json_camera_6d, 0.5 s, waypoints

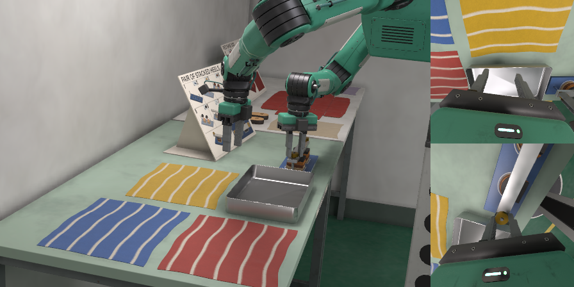R 241 28 1967, -6 97 25, 96 -1 27, 27. L 47 2 1763, -6 96 27, 46 -21 86, 61. Base. Camera 614, 6 -96 -26
{"right": {"position": [0.241, 0.028, 1.967], "rotation": [-0.267, -0.256, 0.929, 0.962, -0.015, 0.272], "gripper": 0.027}, "left": {"position": [0.047, 0.002, 1.763], "rotation": [-0.888, -0.173, 0.427, 0.456, -0.212, 0.864], "gripper": 0.061}, "base": [0.000, 0.000, 0.000]}

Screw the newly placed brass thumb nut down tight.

{"right": {"position": [0.242, 0.030, 1.973], "rotation": [0.300, -0.241, 0.923, 0.952, 0.131, -0.276], "gripper": 0.012}, "left": {"position": [0.047, 0.002, 1.764], "rotation": [-0.888, -0.173, 0.426, 0.456, -0.211, 0.864], "gripper": 0.061}, "base": [0.000, 0.000, 0.000]}
